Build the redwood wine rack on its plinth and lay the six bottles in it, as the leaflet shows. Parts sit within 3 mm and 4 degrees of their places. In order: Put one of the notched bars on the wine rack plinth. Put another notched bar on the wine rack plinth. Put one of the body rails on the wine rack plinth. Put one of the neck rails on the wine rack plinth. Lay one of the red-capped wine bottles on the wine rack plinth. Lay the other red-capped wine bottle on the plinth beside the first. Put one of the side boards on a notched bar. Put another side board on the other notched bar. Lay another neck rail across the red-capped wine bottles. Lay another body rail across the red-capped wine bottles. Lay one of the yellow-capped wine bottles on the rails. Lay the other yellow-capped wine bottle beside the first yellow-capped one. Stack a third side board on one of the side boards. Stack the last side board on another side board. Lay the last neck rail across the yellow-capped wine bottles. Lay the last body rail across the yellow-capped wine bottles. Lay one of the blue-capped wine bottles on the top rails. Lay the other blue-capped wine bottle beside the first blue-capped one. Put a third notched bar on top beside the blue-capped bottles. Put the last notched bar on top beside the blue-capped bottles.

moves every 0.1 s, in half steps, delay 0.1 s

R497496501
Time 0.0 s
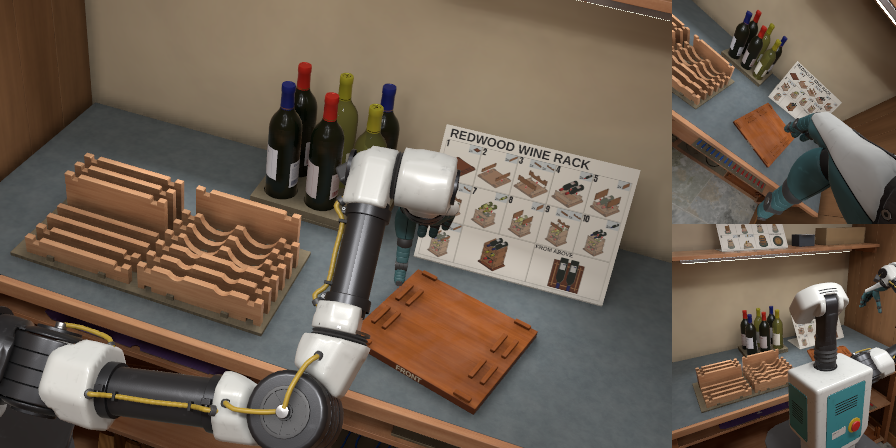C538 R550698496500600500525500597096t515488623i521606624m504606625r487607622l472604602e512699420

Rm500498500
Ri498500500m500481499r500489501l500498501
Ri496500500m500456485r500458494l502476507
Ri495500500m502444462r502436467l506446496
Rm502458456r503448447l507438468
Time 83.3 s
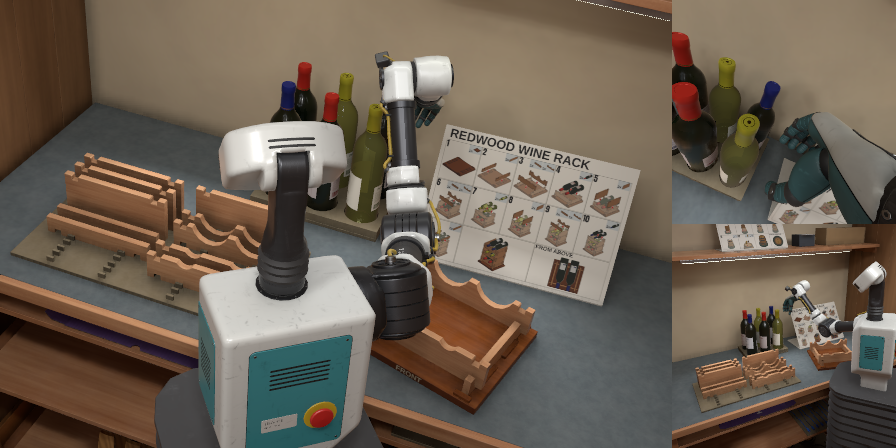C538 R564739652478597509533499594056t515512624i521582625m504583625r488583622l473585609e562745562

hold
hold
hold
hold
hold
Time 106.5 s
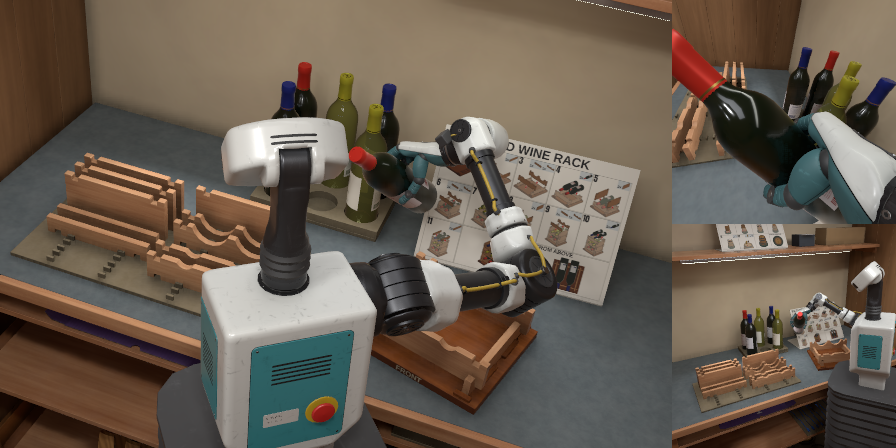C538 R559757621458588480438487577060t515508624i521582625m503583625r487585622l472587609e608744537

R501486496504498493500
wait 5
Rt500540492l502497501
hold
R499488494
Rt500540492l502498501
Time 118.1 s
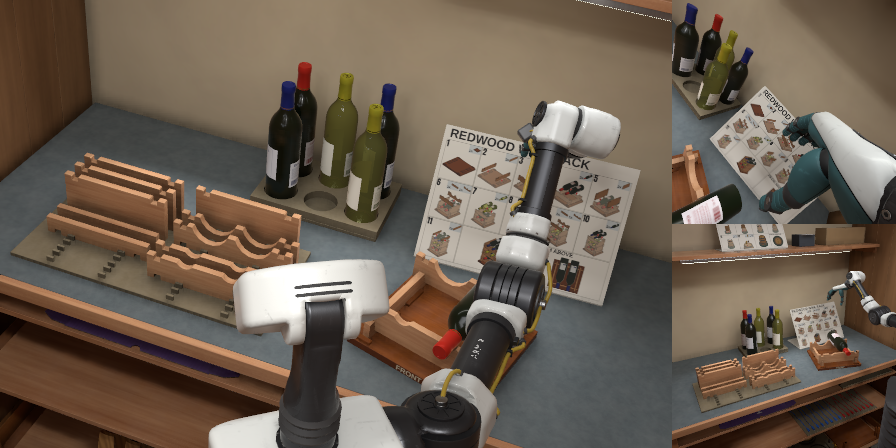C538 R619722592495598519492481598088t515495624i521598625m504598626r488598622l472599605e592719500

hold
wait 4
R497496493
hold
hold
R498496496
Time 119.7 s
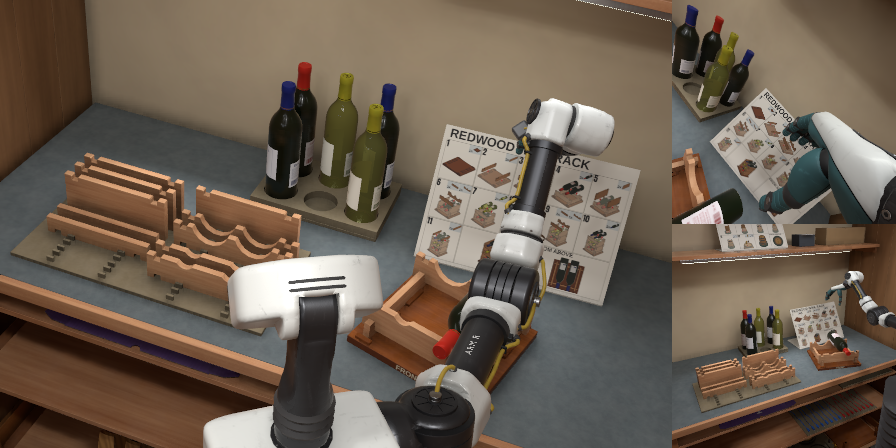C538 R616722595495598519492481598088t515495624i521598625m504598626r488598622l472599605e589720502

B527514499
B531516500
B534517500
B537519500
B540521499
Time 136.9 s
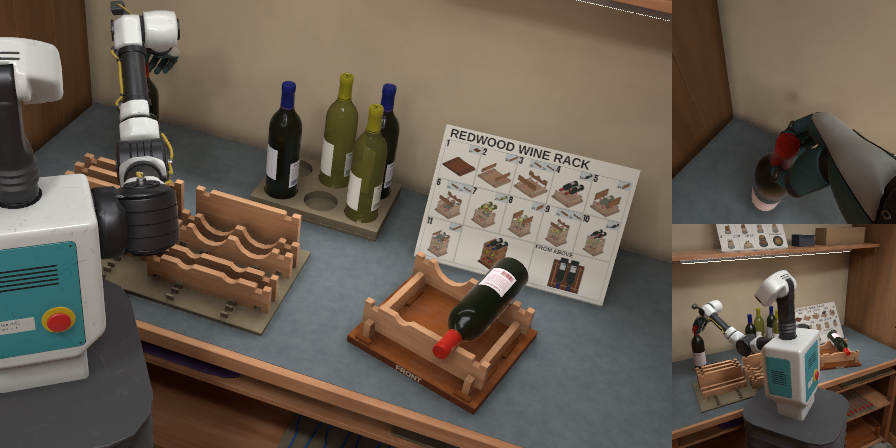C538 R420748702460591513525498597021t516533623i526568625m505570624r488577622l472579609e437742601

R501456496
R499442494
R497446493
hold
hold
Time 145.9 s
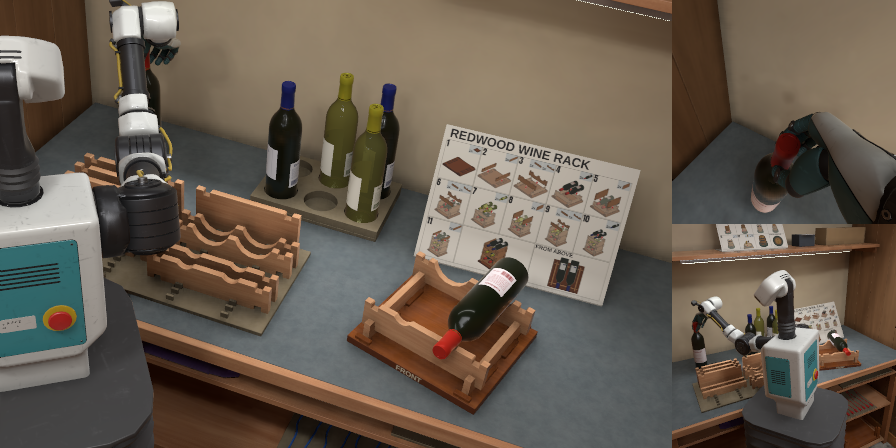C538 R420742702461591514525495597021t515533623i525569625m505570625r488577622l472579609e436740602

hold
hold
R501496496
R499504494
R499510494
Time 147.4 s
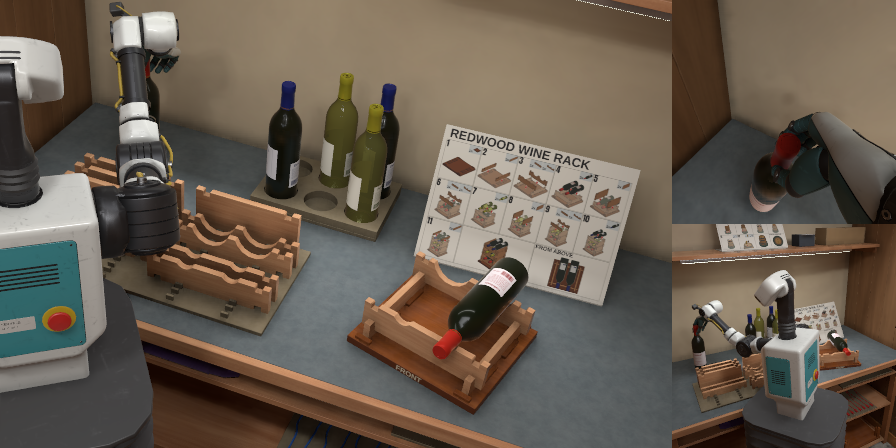C538 R420748702461591514525495597021t516533623i525569625m505570625r488577622l472579609e437744600

R498502496t502516494i498492498m500492497
Rt499500500i500499500m500499500
Rt500498500i500502500m500502500r500502500l500502500
Rt500496500i501504500m500504500r500505500l500505500
Rt499486500i500511500m500511500r500511500l500510500
Rt499479500i499515499m500512500r500511500l500509500
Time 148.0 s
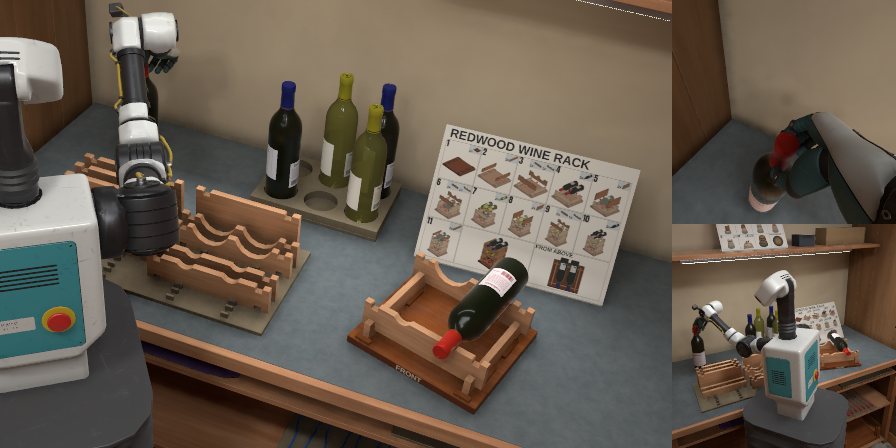C538 R420748702461591515525495597027t516530623i526572625m505572625r488579622l472581609e437744600

Rt499483501i496509500m500507500r500504500l500504500
R498496496t500492501i496502500r500497500l501496500
Rr500495500
Ri498498500
hold
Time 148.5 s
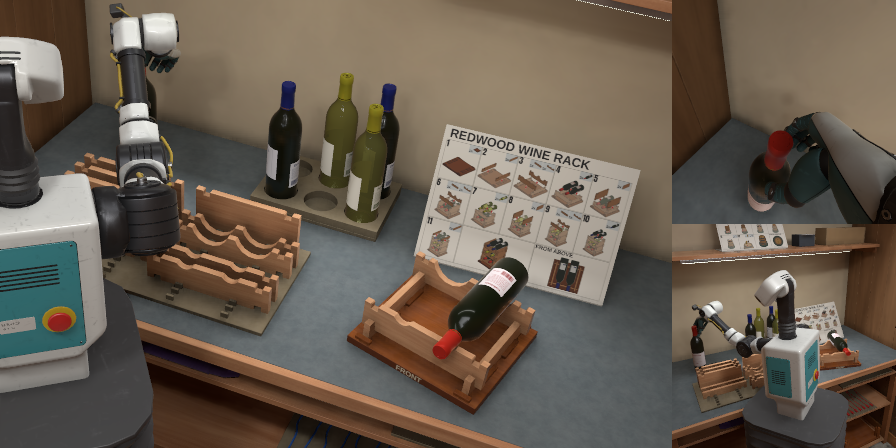C538 R420749702461591514525495597057t515511624i522583625m505582625r488584622l473585609e437744600

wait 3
R499498497
hold
hold
R498482496t500488500i500512500m499512500r500512500l499511498
R498464496t500477499i500522500m499522501r500520500l499519493
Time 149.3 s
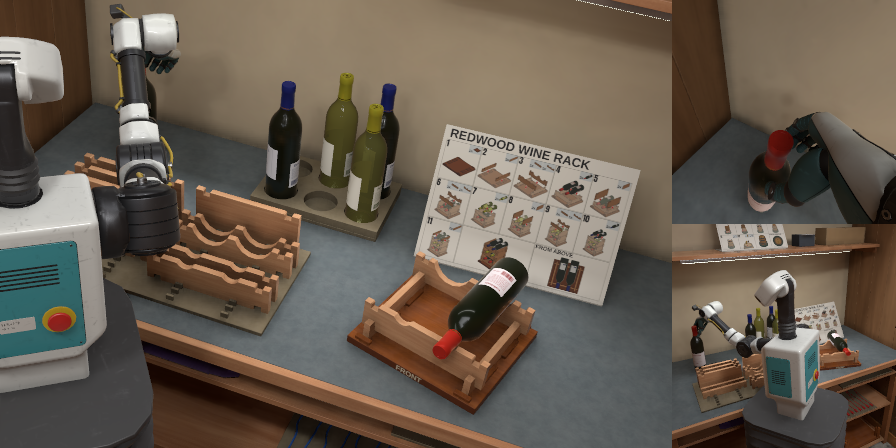C538 R420749702461591514525495597056t515511625i521582625m505583625r488584622l473585609e437744600

R498438496m500521500
R499426497r500511499
R502426497i500503499r500505499
R506440494502498504500i500502499m500501500
R517466492502498511500
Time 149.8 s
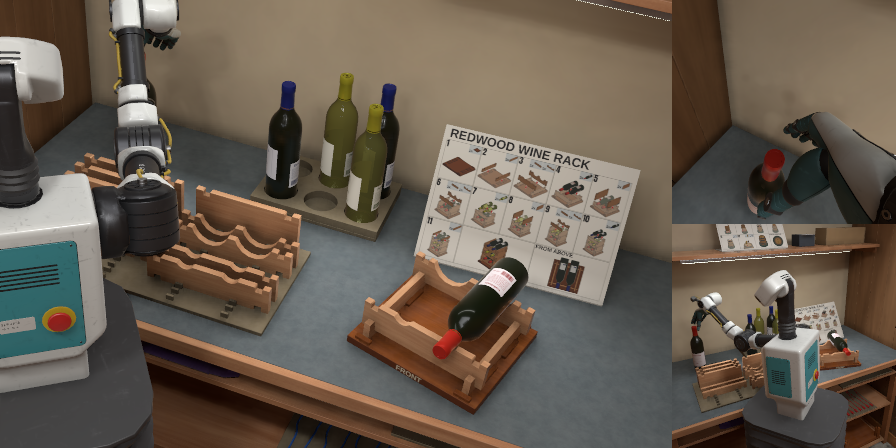C538 R420735702461591514525495597096t515489623i521603625m504605625r488605622l473600604e436736603

R529490493504498519500
R543512490505498528500
R548528489508496534500
R550546490509496540500
R543560493509496540500
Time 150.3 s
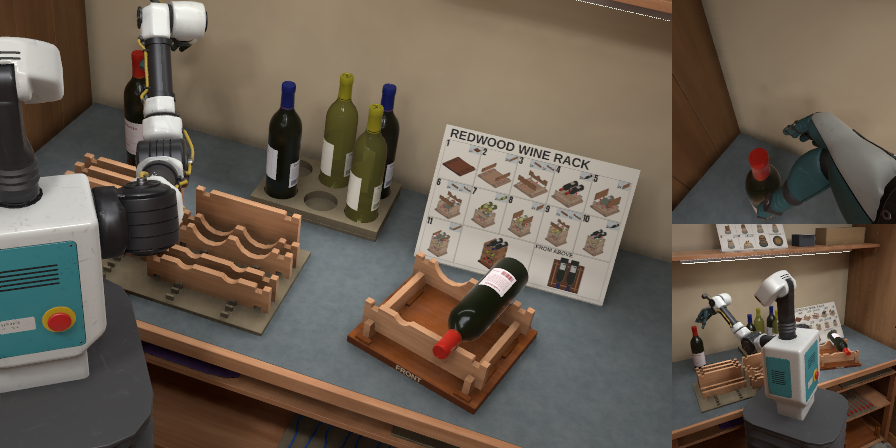C538 R428736701444581517523496597096t515489623i521601626m504605625r488606621l473600604e446742602

R537576496509496540500
R530584498508496539500
R524592500506496541500
R520594499509496540500
R515596496509498540500
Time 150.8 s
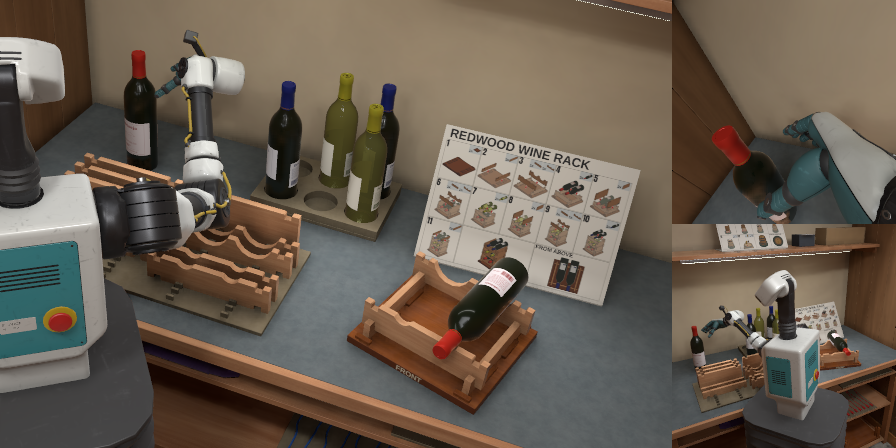C538 R435755701420557519521497598096t515489623i521600626m504605625r488606621l473600604e465758593

R510592492508502542500
R501582488506504541500
R495572487504504537500
R490558486504504529500
R487542487503504524500
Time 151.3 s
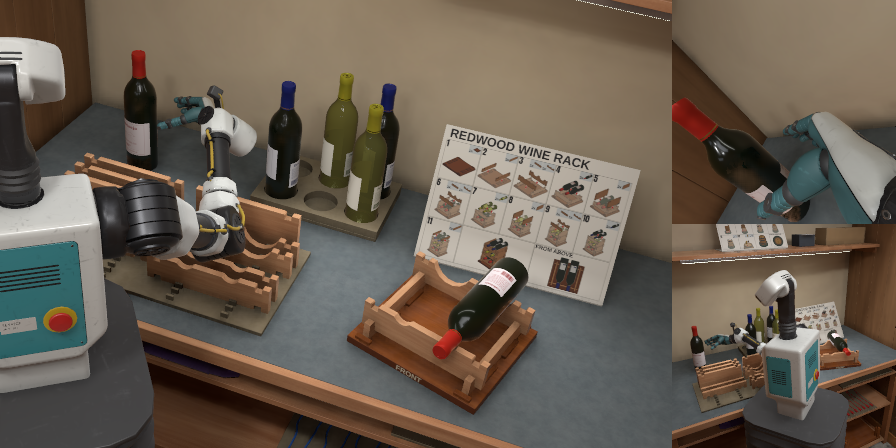C538 R436775700407528523523499597096t515489623i521600626m504605625r488606621l473600604e473767584

R489522491503502514500
R494506494
hold
R498496496500500500500
R498496496
R486498500
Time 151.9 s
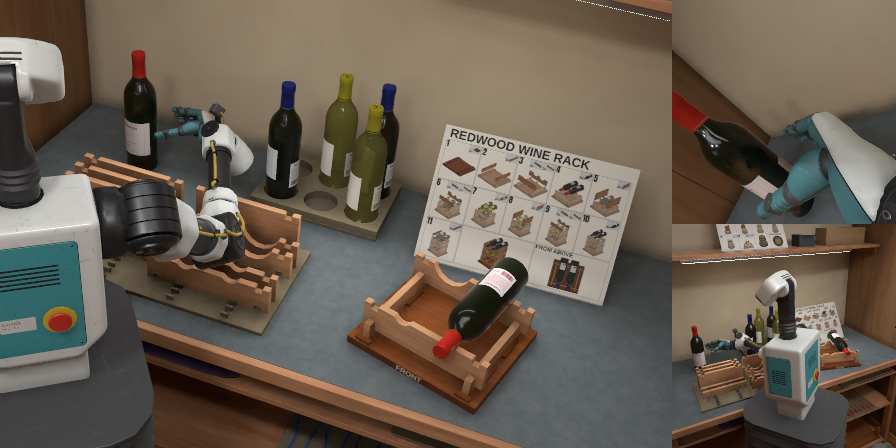C538 R435779699405520524525499597096t515489623i521600626m504605625r488606621l473600604e473770582

R464500507
R443502513
R435506514
R447504510
hold
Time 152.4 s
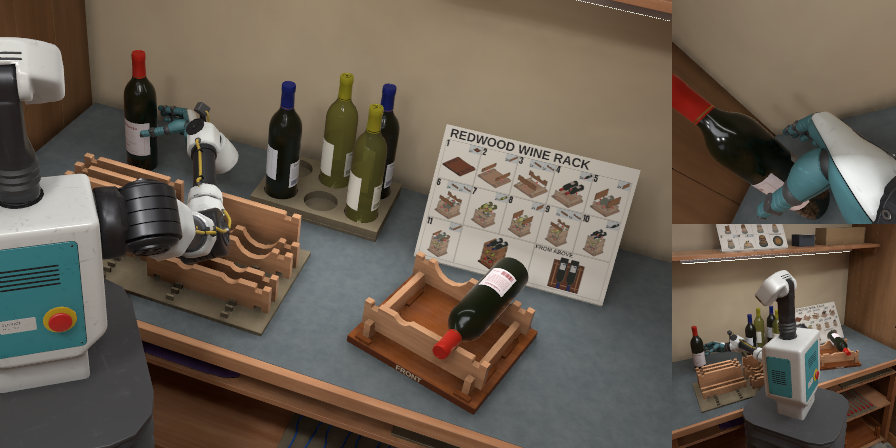C538 R425781702405519524524500597096t515489623i521600626m504605625r488606621l473600604e466770584

R493496500500500500500
hold
hold
R480498501
R462502506
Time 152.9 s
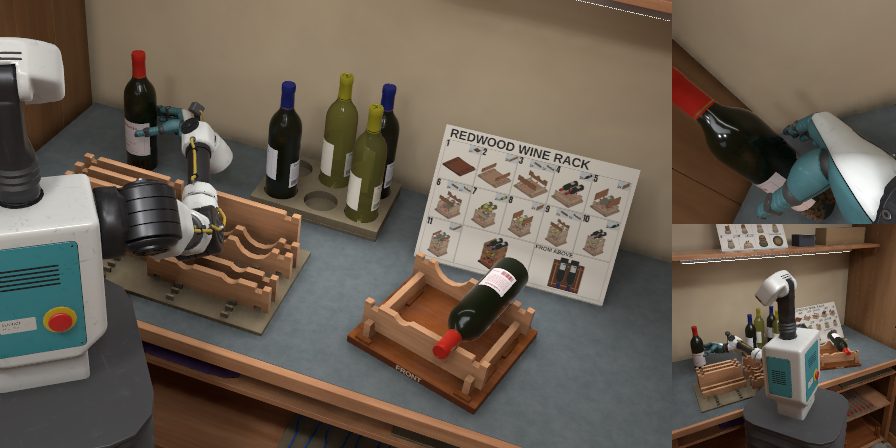C538 R423781702405520524524500597096t515489623i521600626m504605625r488606621l473600604e464769586

R450504510
R454504510
R471502504
R486498500
Ri500505498
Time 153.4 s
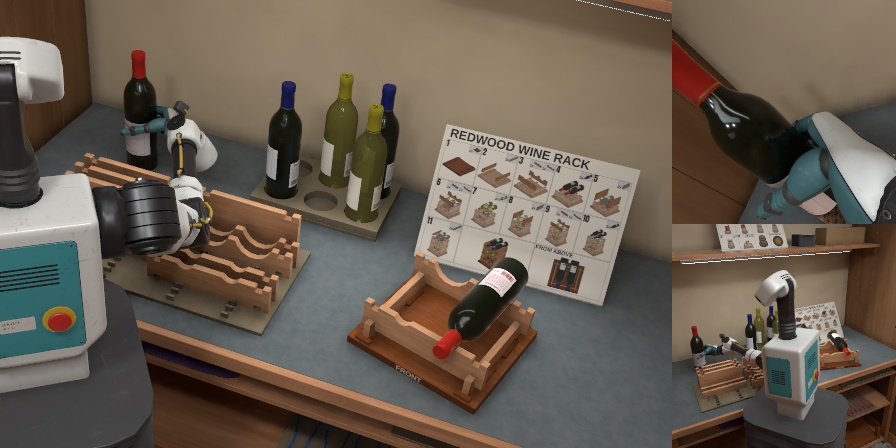C538 R415783705405519524525500597096t515489623i521601626m504605625r488606621l473600604e457767588

hold
Ri500506498
hold
Rt500509501i500503499m500495500r500494500l500495503
hold
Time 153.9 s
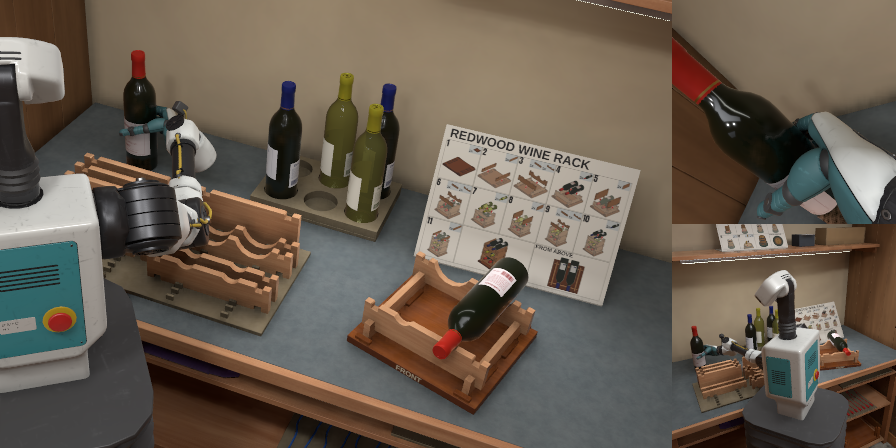C538 R414783705405520524524500597096t515489623i521606624m504605625r488606621l473600604e457767588

Rm500495500r500494500
Rt500505500m500495500r500494500l500498501
Rt500506500m500495500r500494500
Rm500495500r500494500l500498501
Rt500506500m500495500r500494500l500496502
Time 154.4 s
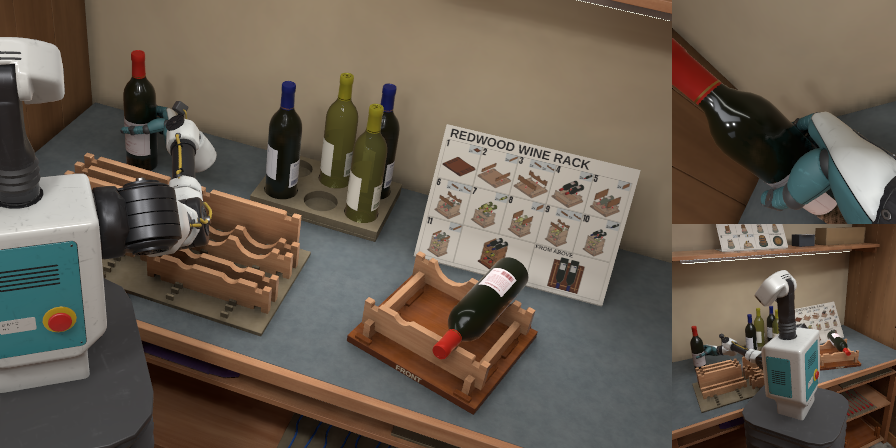C538 R414783705405519524524500597085t515501624i521606624m504597625r488595621l472595607e457767588

Rt500506500m500495500r500494500l500496502
Rt500506500m500495500r500494500l500496501
Rt499500500m500495500r500494500l500494501
Rt500499500m500495500r500495500l500501500
Rm500495500r499500500
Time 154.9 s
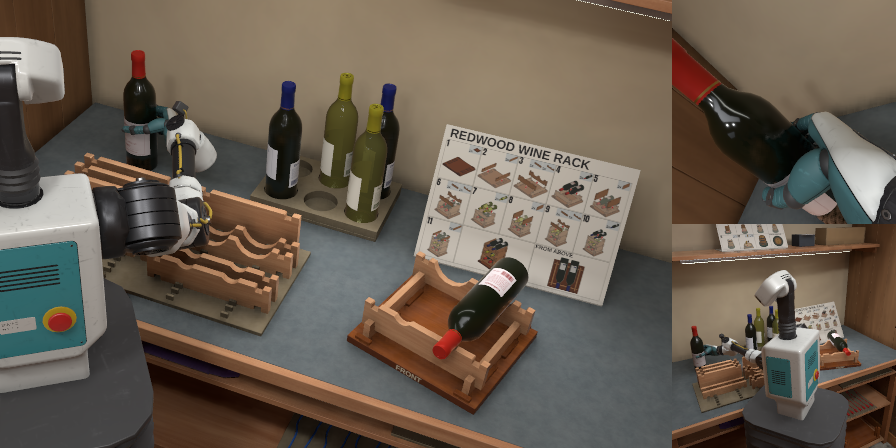C538 R414783705405520524525499597079t515503624i521606624m504589625r488587621l473589609e457767588

Rm500495500r500502500
Rm500495500
Rt500502500m499500500r500503500
Rt500517500i500492502m500497499
Rt501533497i500484504m500493499
Rt503543492i500479504m500488498r500499500
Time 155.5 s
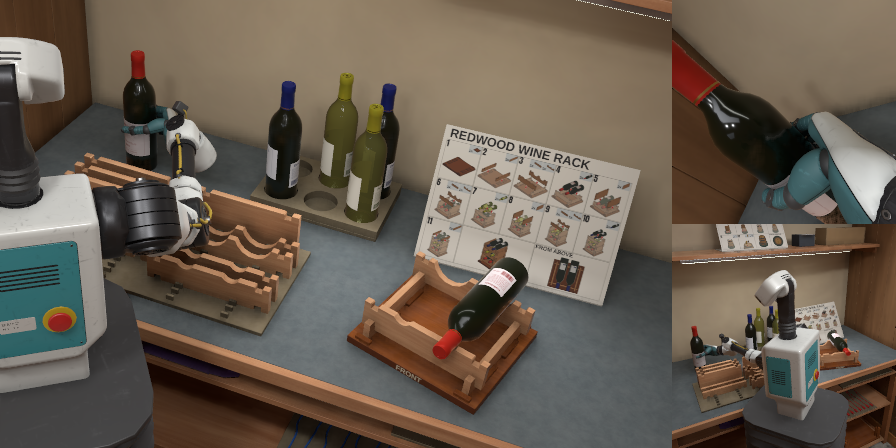C538 R414783705405519524524500597076t515504624i521604625m504585625r488590621l473591609e457767588

Ri500485503m500487498r500498500l500499500
Rt503542491i500485502m500486497r500494500l500496501
Rr500494500
Ri500488502r500498500
Rt501541491i500492501r500500501
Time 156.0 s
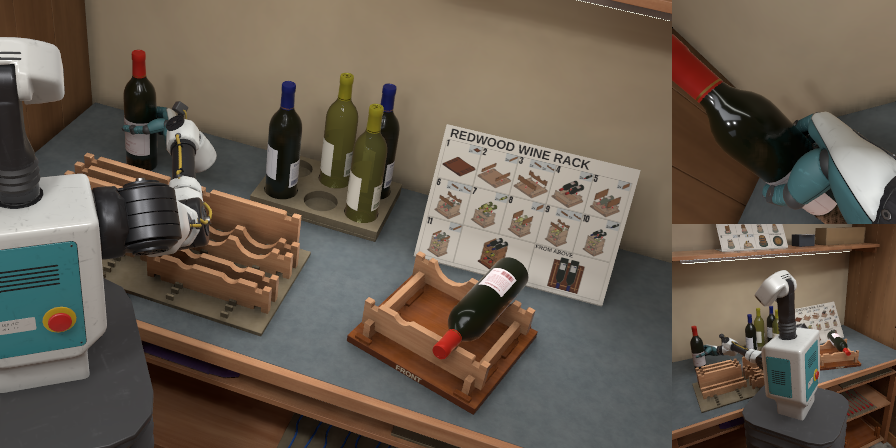C538 R414783705405520524525499597066t517508624i520593627m504585625r487587621l473590609e457767588

hold
Ri500486502r500499500
Rt500543492m500488498r500497499l500499500
hold
Ri500488502r500502500
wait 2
Rr500498500
Rr500496500
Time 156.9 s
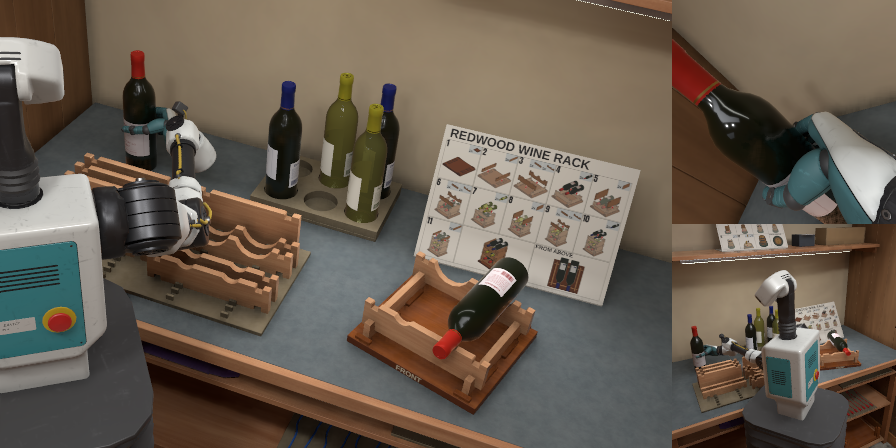C538 R414783705405519524525499597069t516505624i521596627m504583625r487587622l473589609e457767588

hold
Rr500502500
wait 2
R499488497i500490502r500498500
R499478497r500496500
R499460497
R499440497500500500500r500501500
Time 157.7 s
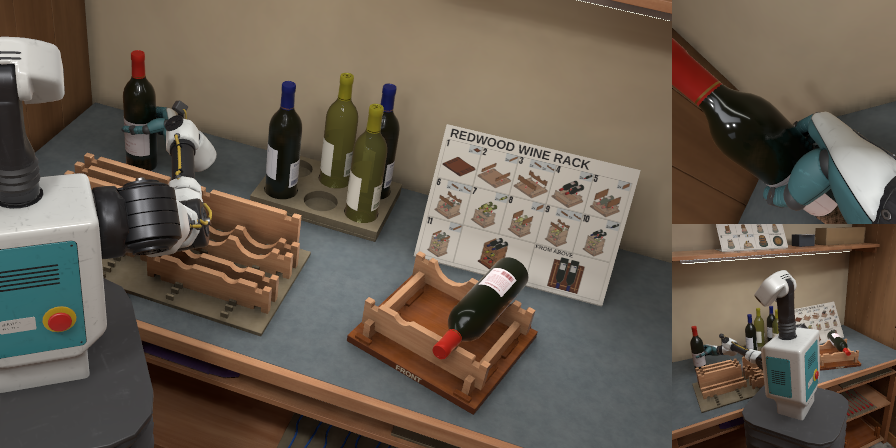C538 R414783705405520524525500597068t514506624i520595627m504583626r487587622l472590609e457767588

R500424493501498498500
R503422485503496495500
R509430472506490487500r500497500l501497501
R512436460511484481500
R517442449512480475500
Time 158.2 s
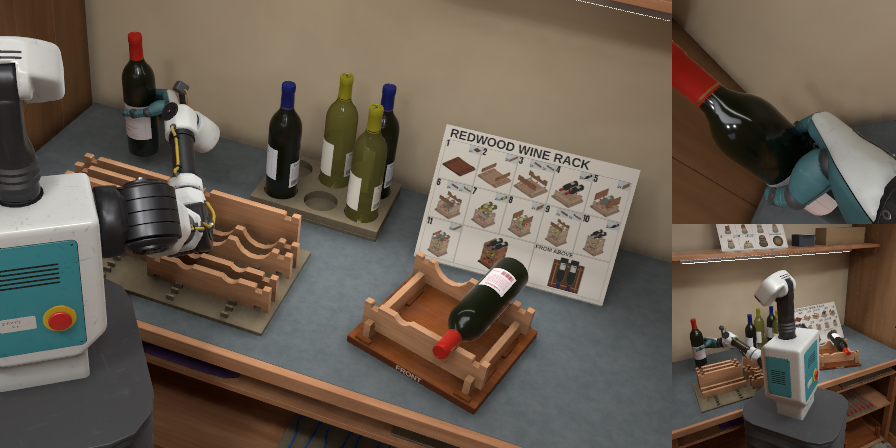C538 R415769702405523521520497598068t513507624i520596627m503584626r487587622l472590609e459769587

R517442442513476473500
R519438436515476471500t506542492r500498500
R521438430516474470500
R521438422516474470500
R522438421517474471500
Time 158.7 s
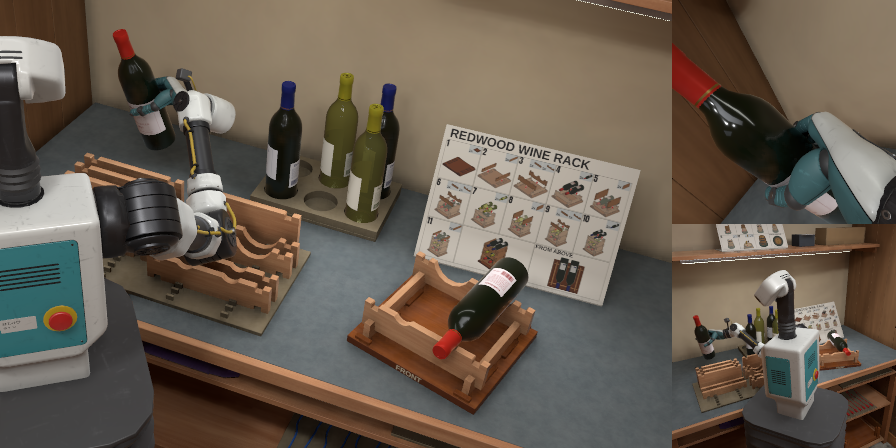C538 R420758688410542507500484599068t513507624i520596627m503584626r487587622l472590609e470770584

R523436416517476471500
R523438416516478472500
R518444423514480476500
R515454438511484481500t506542492i501490502l500497501
R508468462508490488500
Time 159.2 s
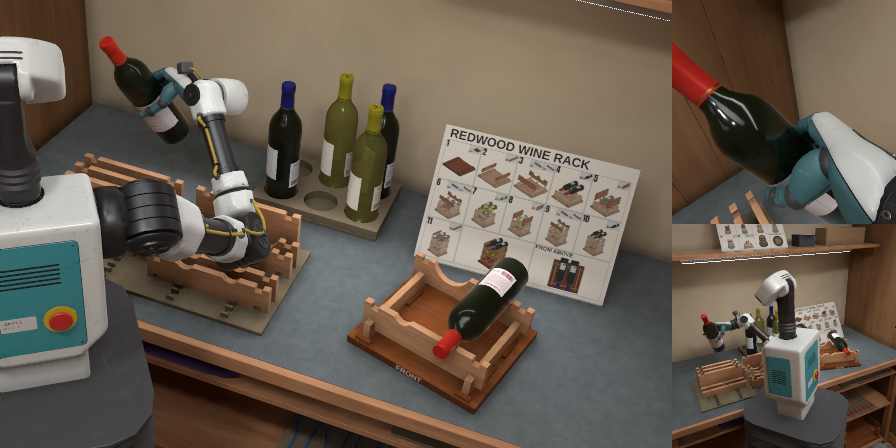C538 R426748669420560499479474594068t514507624i520596627m503584626r487587622l472590609e485767579

hold
R499490494
Rr500499500
hold
B498499498
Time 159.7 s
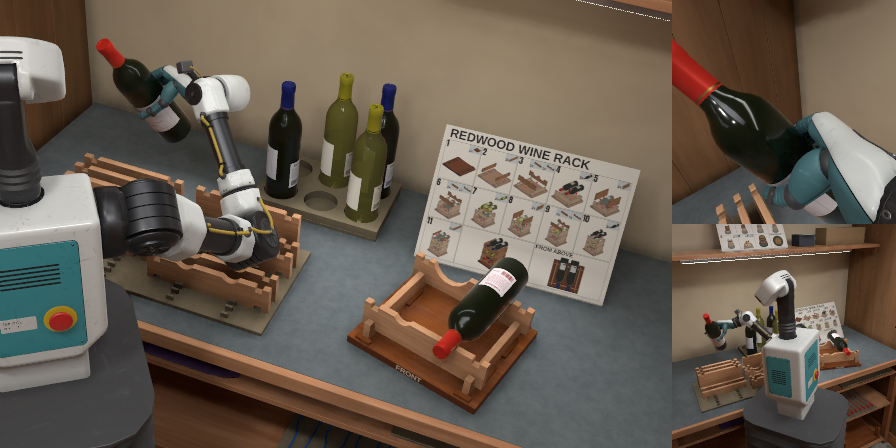C538 R426746666422563498475473593069t515507624i520597627m503584626r487587622l472589609e489765578

B493495490
B486490479
R507488493501500498500 B478485468
B471481459
B465477452
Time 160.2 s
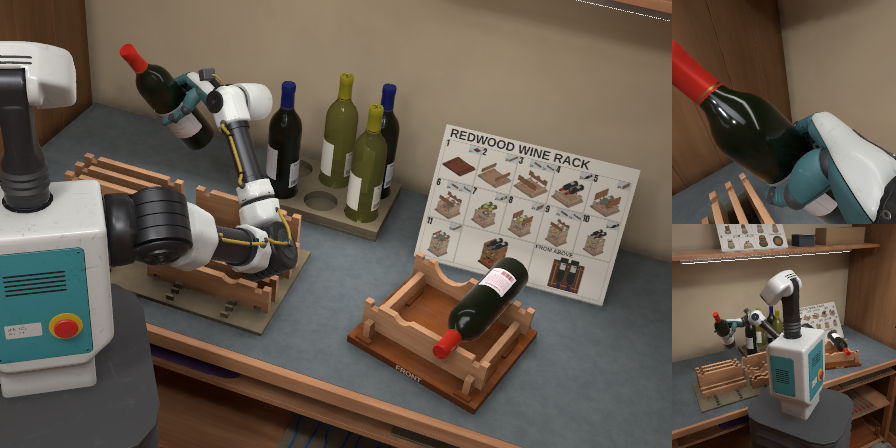C538 R443746660422563503481473594069t515507624i520597627m504584626r487587622l472589609e499765570

B462475447
B460474444
Ri501490502 B460475444
B462476446
B464477450
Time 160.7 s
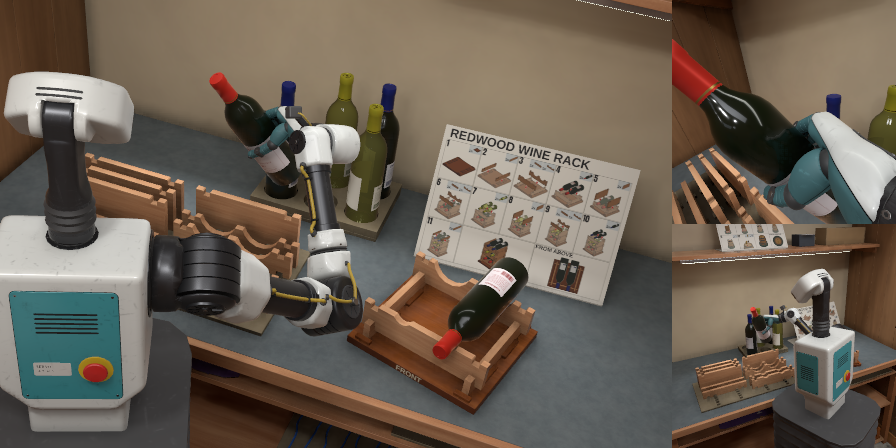C538 R492746635424563518500473596069t515507624i520597627m504584626r487587622l472589609e527765537

B469480456
B475484465
B482488474
B490493485
hold
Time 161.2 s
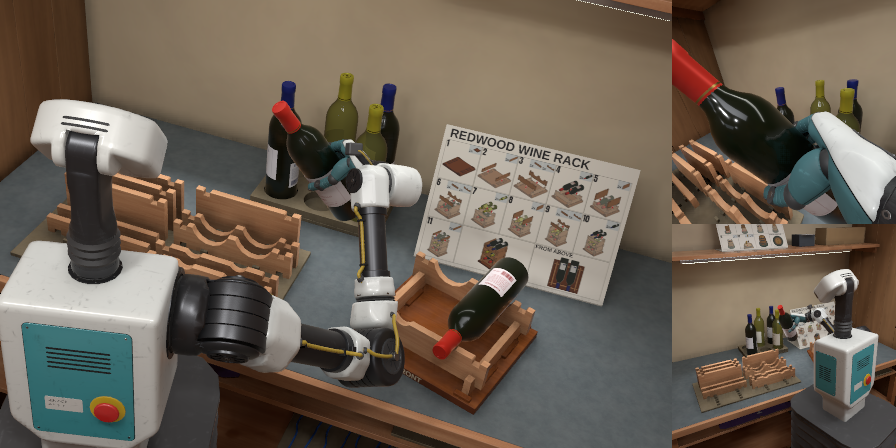C538 R521745612427563528513472595069t515507624i520597627m504584626r487587622l472589609e543765509

R496494502499500497500
hold
hold
hold
Ri501491502r499499500l502498501
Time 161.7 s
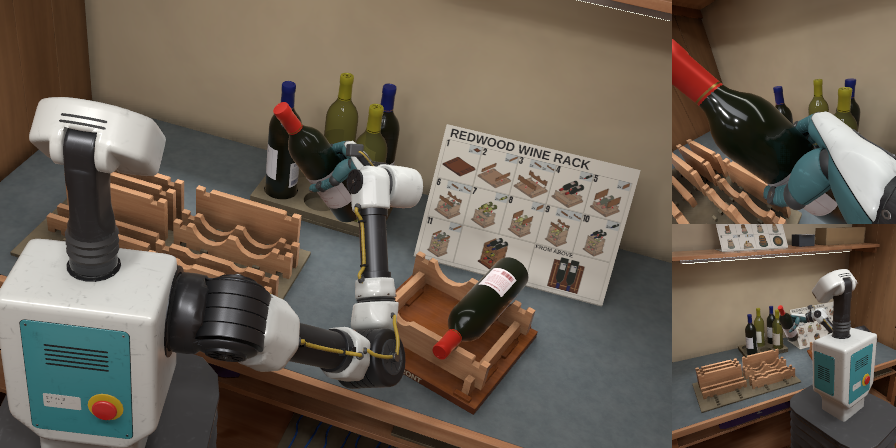C538 R521746612428563528513473595069t515507624i520597627m504584626r487587622l472589609e544765507

hold
hold
hold
R507494493502496494500
R518498488502492489500l500499500
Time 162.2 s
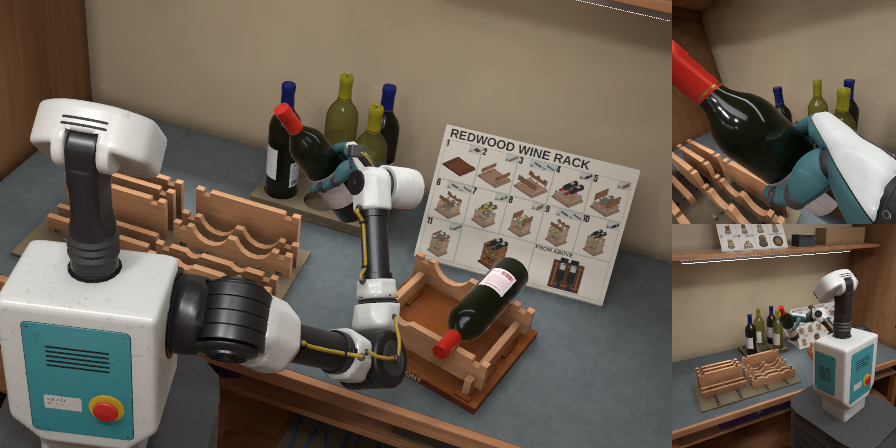C538 R522746612428563528513472595069t515507624i520597627m503584626r486588622l473589609e545765506

R536506483502488482500
R548512479502484475500
R558516474504478469500l500501500
R562518472505474465500
R565520471505474465500
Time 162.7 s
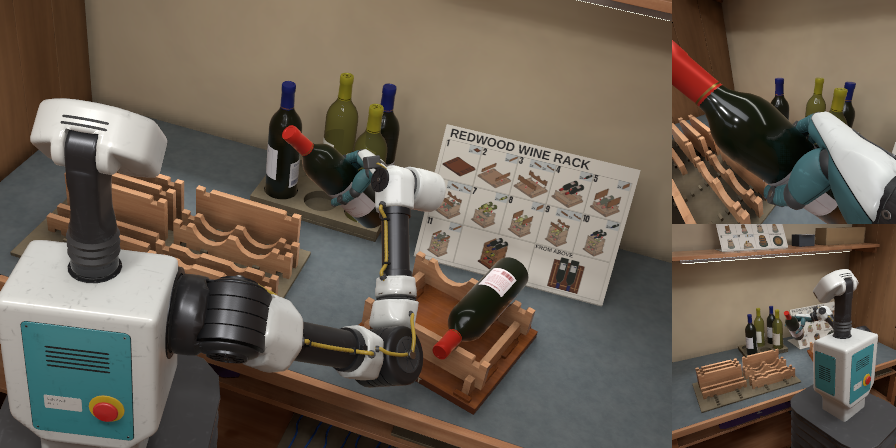C538 R532751608436574521495469595069t515507624i520598627m503584626r486588622l472590609e550760504

R566520470506474463500i501491502r500498500l500496501
R566520470505474465500
R566520470506474463500
R563520470505474465500t503542492l500501500
R563520470506474463500
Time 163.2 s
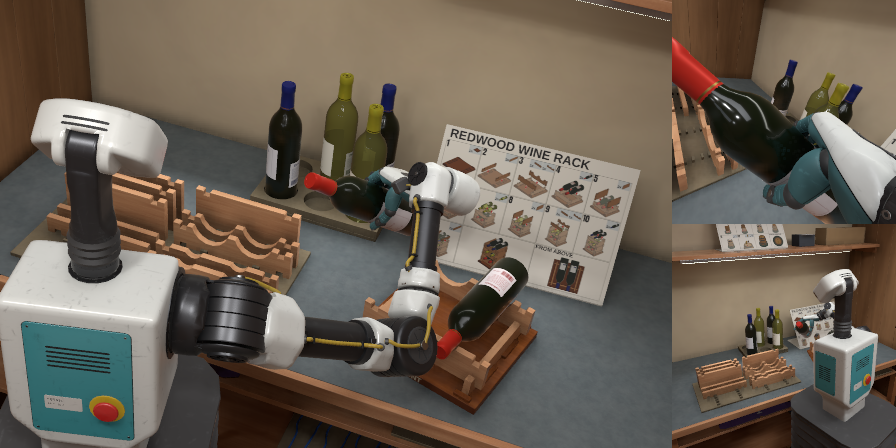C538 R549759602456589513467470589069t516507624i520598627m504584626r486587622l472588609e555754504

R564520469506474463500
R564522469506474463500m501486497l500496501
R564522469505474465500
R564520469505474465500t501541491
R563520468505472465500l499500500
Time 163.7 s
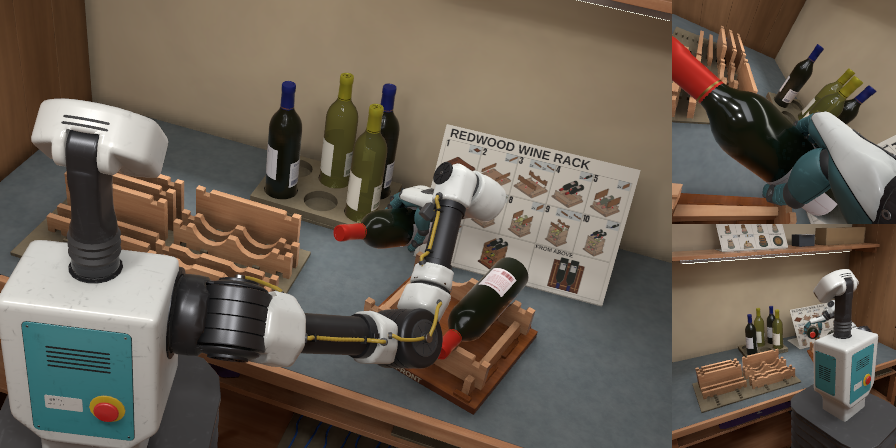C538 R566767595480597511441479578069t517508624i520599626m504585626r486588622l472589609e556750505

R563522468505472465500
R560522468506474466500
R559520470506476466500
R549514473506480470500
R537510477504484476500t500540492i501489502r501497500l501499500
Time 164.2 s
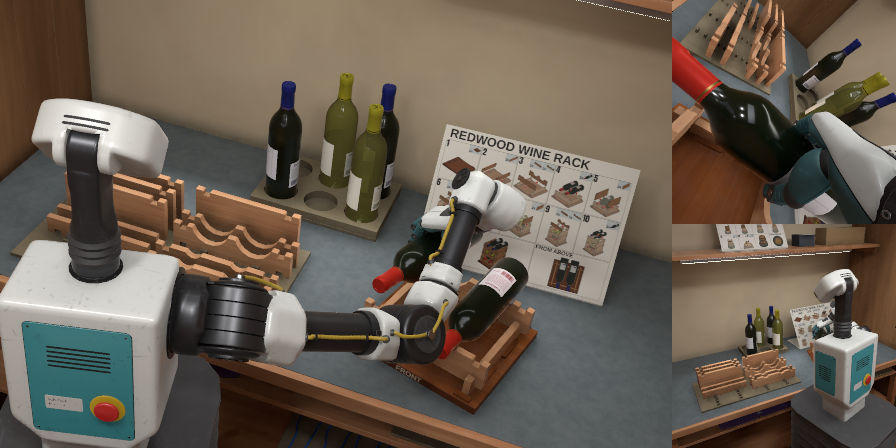C538 R582775589505599514423495563069t516508624i521599626m504585626r486588622l472590609e557748506

R519500486502490487500
hold
Rt499539492m500484497r500494500
hold
hold
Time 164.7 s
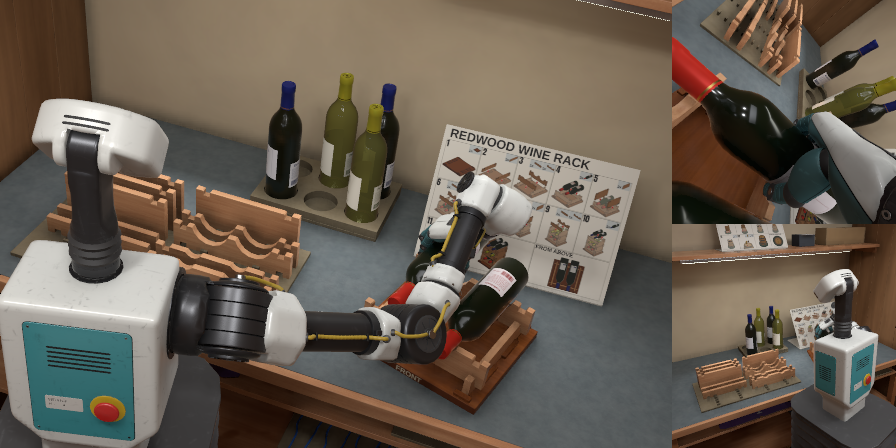C538 R586777587512598515419501558067t516509624i521596627m504586626r487589622l473590609e557748506

R496488495
R496490495
R498494496501498503500
R499498497499496504500
R499504497498496503500
R498510496
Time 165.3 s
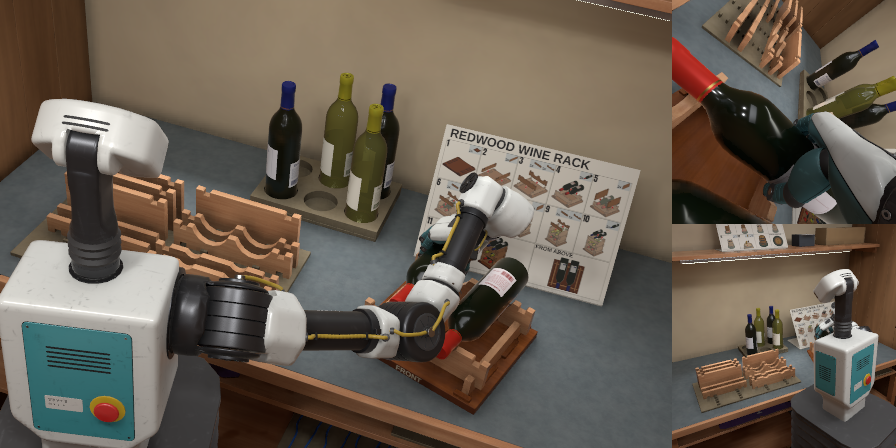C538 R587779587509598515418499557067t516509624i521596627m504586626r487589622l473590609e557747507

R496518495t498538492i500492502m501483497l500498501
R496526495
R495530497
R495528497t498539492r501494500l500495501
R495522497
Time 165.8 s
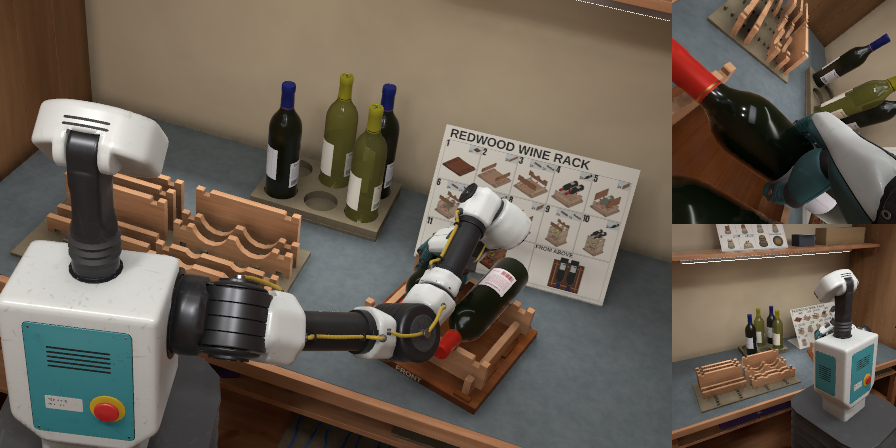C538 R587787587509599514418500557069t516509624i521600626m505586626r487588622l472591609e555749508

R496516495
R496512495i499489502r500495500l501500500
R496508495
hold
R495500497r501494500l500497501
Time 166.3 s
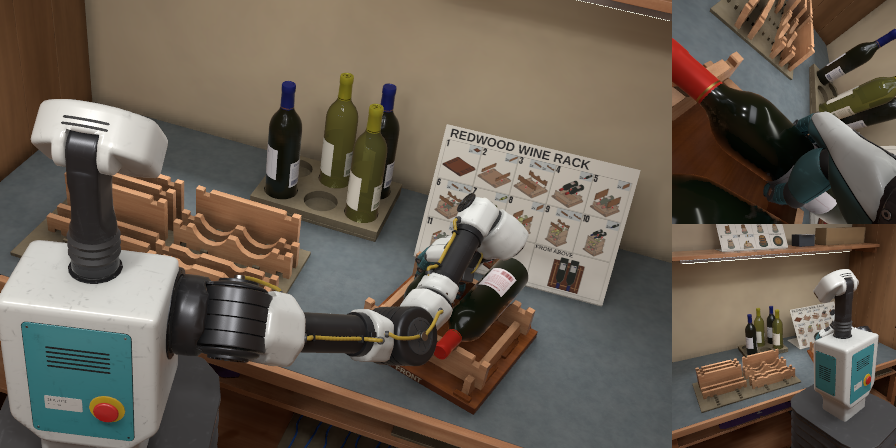C538 R587792587510598515418499557067t516509624i521596627m505586626r487588622l473591609e554751508

hold
hold
R497506498t498520498i500496501m500492499r500497500l500499501
Rt500500501i500499500m500500501r499500500l501500500
Rt500498500i500502500m500502500r500502500l500501500
R497506498t500497500i500504499m500504500r500505500l500503499
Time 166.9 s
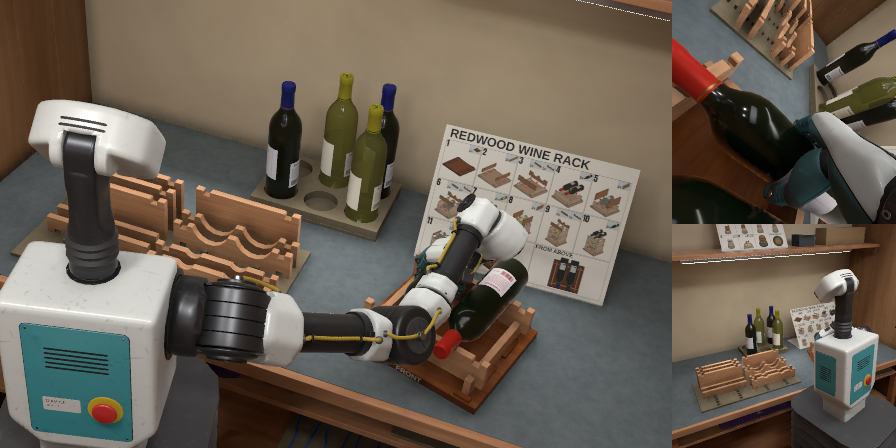C538 R587792587509598515418499557070t515506625i520596627m505586627r487589622l472591609e554751508

Rt500488499i500506499m500513499r500510500l501506497
Rt500487499i501506498m500511499r500508500l501506497
Rt500488499i501505498l500506497
Rt500498500i501505498l499504498
Rt500503501i501506498r501500500
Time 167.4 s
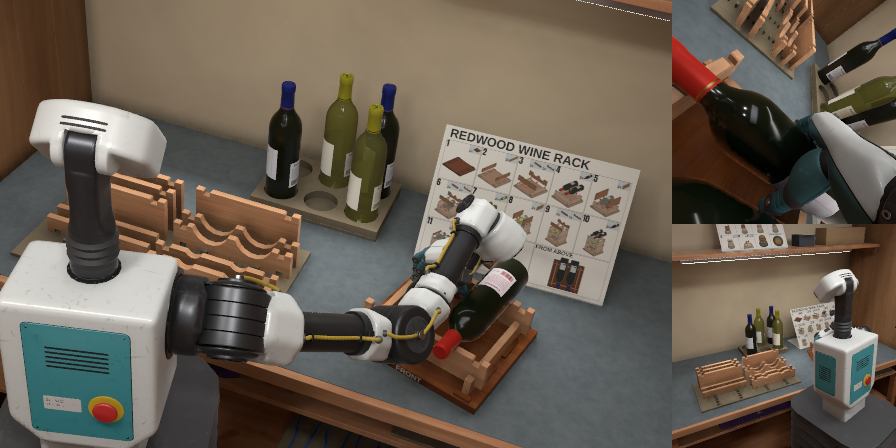C538 R587793588509599514418500557094t515492624i521603625m504598625r487598622l474596606e554751508

hold
Ri501505498l499503499
Ri500501500l499502499
Ri499498501l499503499
R497490498
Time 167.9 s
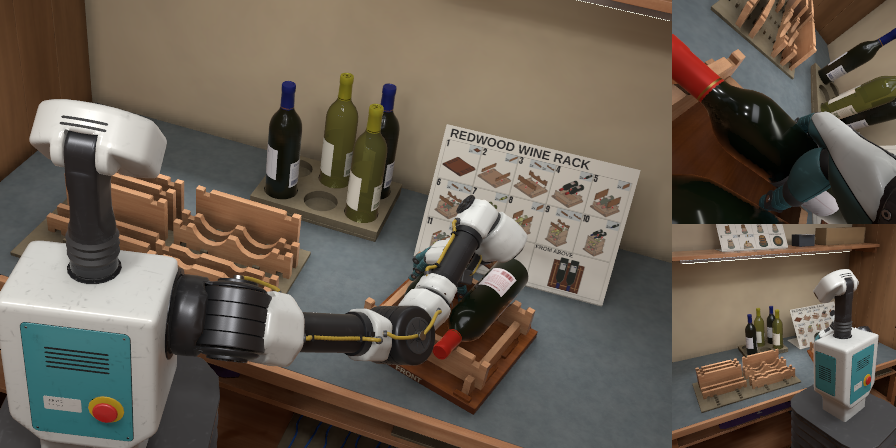C538 R587793587509599514418500557093t515495625i522608623m504598625r488598622l473597606e554751508

R497470498
R497444498
R497418498
R498404496i500499500
R498406496i500497501
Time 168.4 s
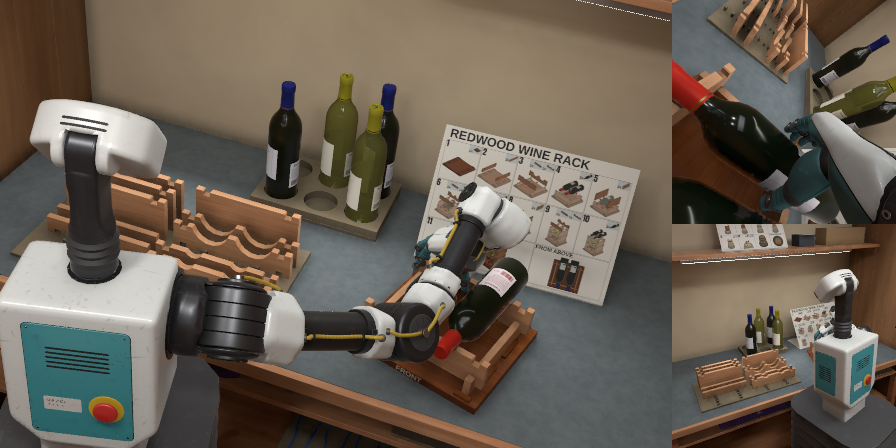C538 R587783587510598514418500557091t515495625i521605624m505598625r488598622l472599605e555749508

R497422498i500497501
R497452498i500496500
Ri500497500
Ri500498499
Ri501502498
